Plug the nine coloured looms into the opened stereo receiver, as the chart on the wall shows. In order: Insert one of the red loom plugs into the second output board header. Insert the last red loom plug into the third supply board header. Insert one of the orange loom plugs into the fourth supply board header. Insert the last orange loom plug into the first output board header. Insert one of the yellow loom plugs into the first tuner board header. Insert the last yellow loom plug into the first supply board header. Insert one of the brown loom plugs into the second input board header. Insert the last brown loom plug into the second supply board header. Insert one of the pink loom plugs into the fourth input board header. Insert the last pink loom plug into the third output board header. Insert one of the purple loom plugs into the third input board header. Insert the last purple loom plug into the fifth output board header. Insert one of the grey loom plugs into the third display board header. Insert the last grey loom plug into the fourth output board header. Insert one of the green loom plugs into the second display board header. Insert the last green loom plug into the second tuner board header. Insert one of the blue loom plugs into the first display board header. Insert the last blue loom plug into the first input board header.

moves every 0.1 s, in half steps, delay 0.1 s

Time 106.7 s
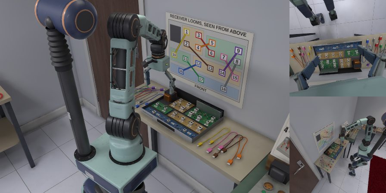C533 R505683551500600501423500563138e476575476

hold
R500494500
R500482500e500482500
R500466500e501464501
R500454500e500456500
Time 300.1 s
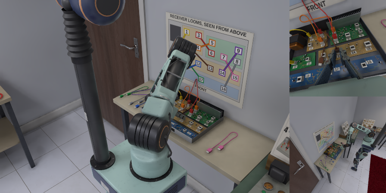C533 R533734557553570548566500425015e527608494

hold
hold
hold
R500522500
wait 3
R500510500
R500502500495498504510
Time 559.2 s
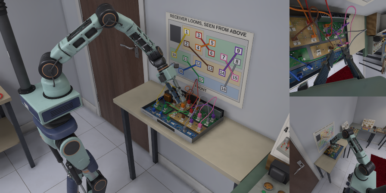C533 R532711567541581457563441449030e449591567

R443524511496494546500
R441518517502492546500
R443512521504492545500
R447510526508490543500
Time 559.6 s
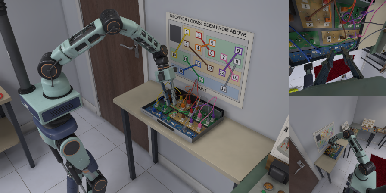C533 R520716569514589456581464454030e454597561

R454504526510490537500
R459500522511492533500
R466498520510492527500
R474498516509494519500
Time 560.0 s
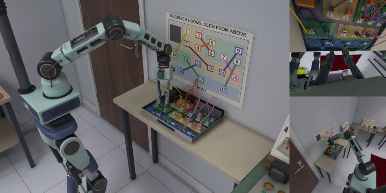C533 R510716574492593463591491459030e457601557

R485496511506496512500
R493498507504498508500
hold
hold
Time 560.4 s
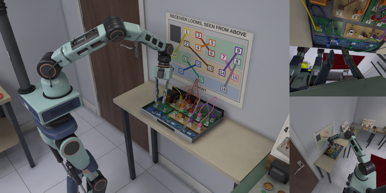C533 R507716577485593466592501461030e458603555

hold
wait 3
R500522500492498501493
R500546503485494504500
R502562504483494507500
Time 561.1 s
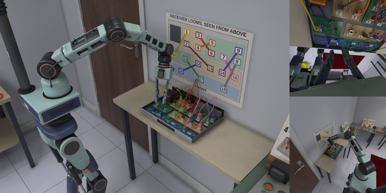C533 R507717576485592465592500462029e458605556

R502564504485494507500
R500554500490496503500
R499538502
R500516500
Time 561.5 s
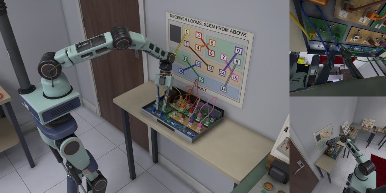C533 R507730577482587454594501465023e462619565

R500506500
hold
hold
hold
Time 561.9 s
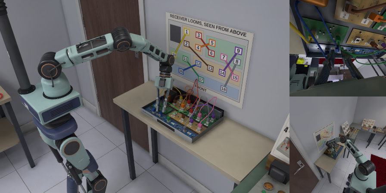C533 R507732577483587454594500465023e462620565

R500506500
R500514500497500500500
R500516500
R502514501
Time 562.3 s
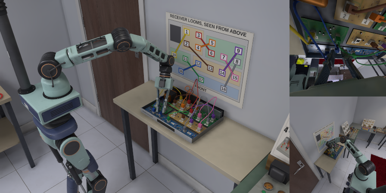C533 R507734577483587454594500465023e463621566

R500508500
hold
hold
hold
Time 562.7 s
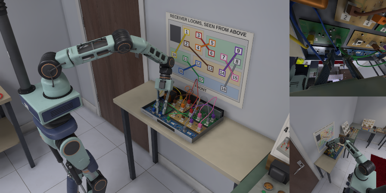C533 R507736577483587453594500465023e463623566

R500500500500500500477
hold
hold
hold
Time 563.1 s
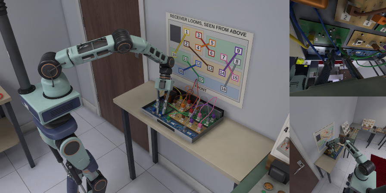C533 R507736577483587453594500465020e463623566

hold
hold
hold
hold
R500500500500500500510
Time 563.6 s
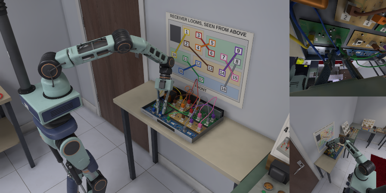C533 R507736577483587453594500465018e463623566

hold
hold
hold
hold
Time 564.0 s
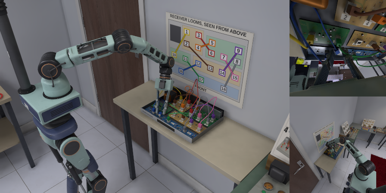C533 R507736577483587453594500465029e463623566

R500500500500500500492
hold
hold
hold
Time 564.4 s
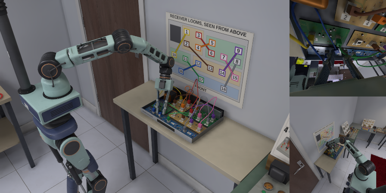C533 R507736577483587453594500465024e463623566

hold
hold
R500476500
R500450500
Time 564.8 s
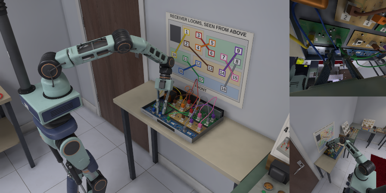C533 R507735577483587453594500465021e463623566

R500434500
R500432500
R500446500
R500464500
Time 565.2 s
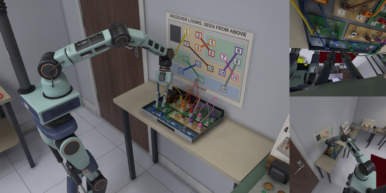C533 R507721577484587453594499466021e461614564

R500482500
hold
hold
hold
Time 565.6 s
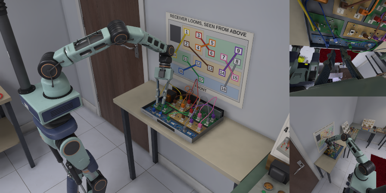C533 R507718578483587453594500465021e460611564

hold
R500514500492506501505
R500530503482512504500
R501546506478516506500
R501552506476516505500
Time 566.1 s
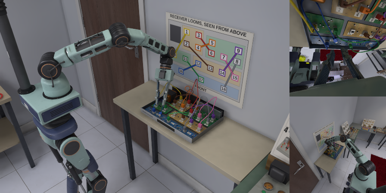C533 R507720577481585450593499462026e461617568

R499550502484510501500
R499542502
R500522500498500499500
R500508500
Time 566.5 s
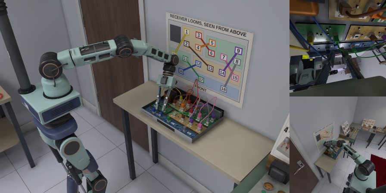C533 R507730579473577442589496454026e462634576

hold
R500500500
hold
hold
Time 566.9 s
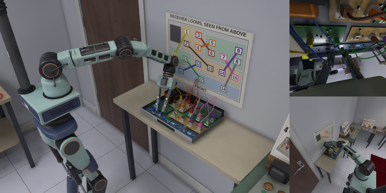C533 R507732578473577441589496454026e462635576

hold
hold
R500480500
R500458500
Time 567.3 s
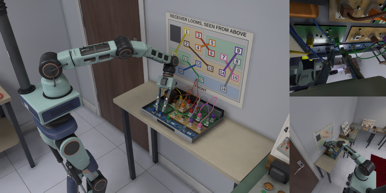C533 R507732578473577441589496454026e462635576

R500446500
R500448500
R500456500
R500470500
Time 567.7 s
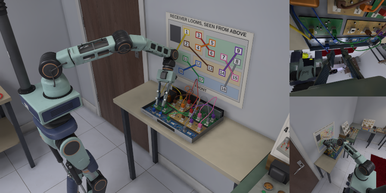C533 R507721579474577442589496454026e462627574

R500486500
hold
hold
hold
hold
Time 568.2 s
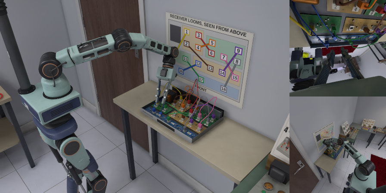C533 R507718579473577442589496454026e461625574

R498506496509496501500
R499514492520492502500
R499520487528490506500
R498526489531488505500
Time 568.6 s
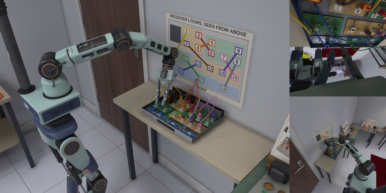C533 R507720577474582448591502458026e462621570

R497530490531488505500
R496532492526490504500
R498536496516494502500
R498536499e505514496
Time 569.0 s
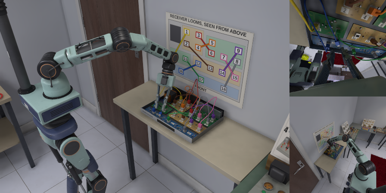C533 R506727575475590463593513467026e463618558

R500522500502500501500e503512507
R500508500
hold
R500500500
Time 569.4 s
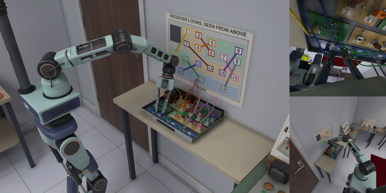C533 R506731575474590465594514467026e463620558

hold
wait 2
R499478502496502499500
R500460503490502500500
R503470507480506500500
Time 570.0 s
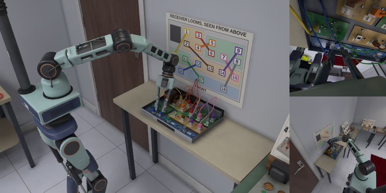C533 R506728575474589463593513466026e463619558

R504490508472508502500
R505500511466510503500
R504502508466510503500
R503514507470508501500
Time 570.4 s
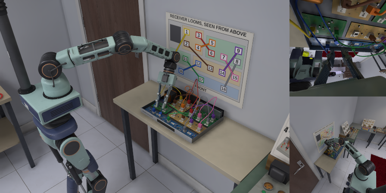C533 R507725577470579447591506458026e463626569

R501526506476506500500
R499534504484502501500
R500536500494500501500
R501522498
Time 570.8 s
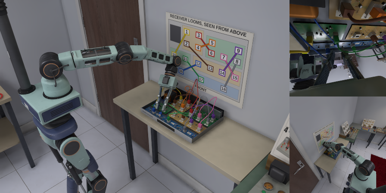C533 R507731579468570437589500454026e461645581

hold
hold
hold
hold
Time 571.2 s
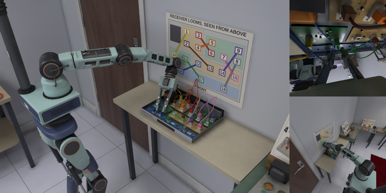C533 R507733578468571437589500455026e460648581

hold
R499506502
R499514502
R499516502
R499512502
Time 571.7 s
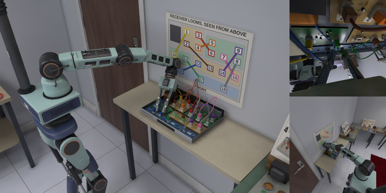C533 R507734578468571437589500455026e460649581

R499508502
hold
hold
R499502502499500502474
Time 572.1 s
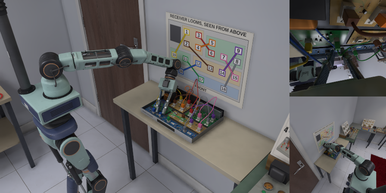C533 R507735578468571437589500454026e460650582

hold
hold
hold
hold
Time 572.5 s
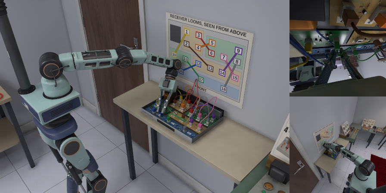C533 R507735578468571437589500454016e460651582

hold
hold
hold
R498474503
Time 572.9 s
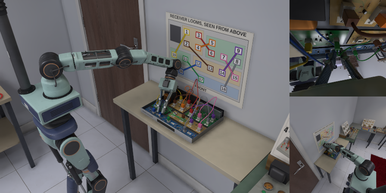C533 R507735578468571437589500454015e460651582

R498444503
R500422500501500498500
R502418497505502496500
R505430494514504491500
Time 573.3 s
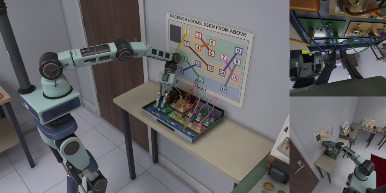C533 R507723579469571437589499455015e461640580

R507446490522506484500
R507468487528508478500
R505484489531508478500
R505492489531508478500e482416433
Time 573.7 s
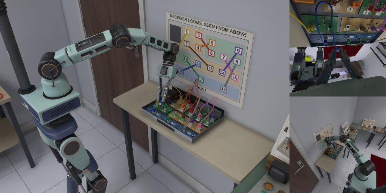C533 R508714576477585452587496451015e461616567

R509492491531508478500e477424436
R508490489531506478500
R509490487531506478500
R508492489531508478500
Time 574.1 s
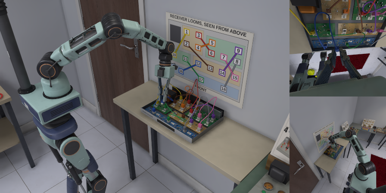C533 R510712574491596473583493445015e456599553

R508492489529508477500
R508492489529506477500
R508492489530506479500
R508492489531506478500
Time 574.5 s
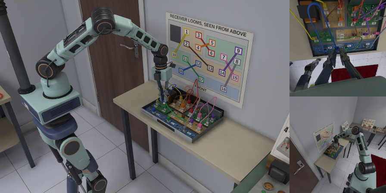C533 R512711572507600495579492439015e449588539

R509490487529506477500
R507490487529506477500
R507492487531508478500
R508492489531508478500
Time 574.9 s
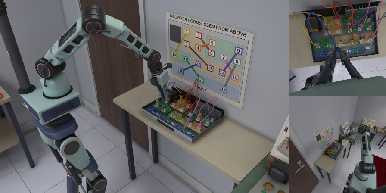C533 R513709569524596516575493434015e441583527

R509490487531506478500
R507492487531506478500
R507494487529506477500
R508504489529506477500
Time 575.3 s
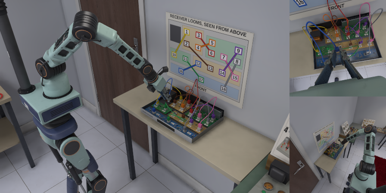C533 R515707566540585535570496429015e435584511

R508520489528506478500
R504548491521504485500
R502570497510502493500
R505576504
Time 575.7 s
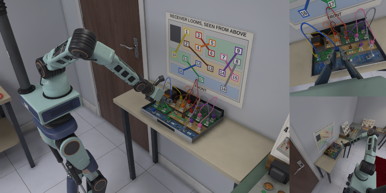C533 R516714564552571547567500426015e433596496

R508564506
R515540513
R523518519
R525508523
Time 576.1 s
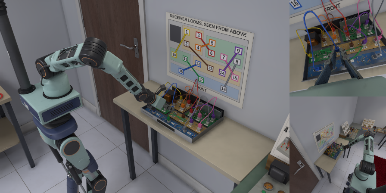C533 R518725566553571547567500426015e441605498

R520506520
R512504511
hold
hold
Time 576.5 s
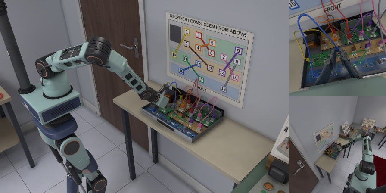C533 R523727570552571547567500426015e445607503

hold
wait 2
R500508497503500500500
R498516496
R496520495
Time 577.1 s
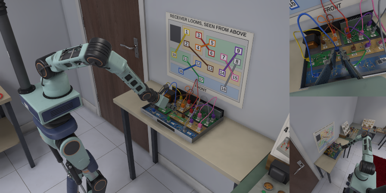C533 R522728570552571548567501426015e445607502

R498518496502500501500
R501514498
R502510501
R500508503
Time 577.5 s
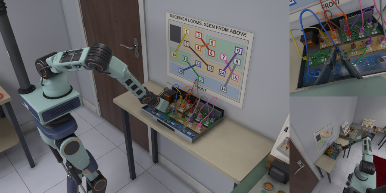C533 R522731569552570548567502426015e446612500

R500510503
R500512500
R500514500
R500514500
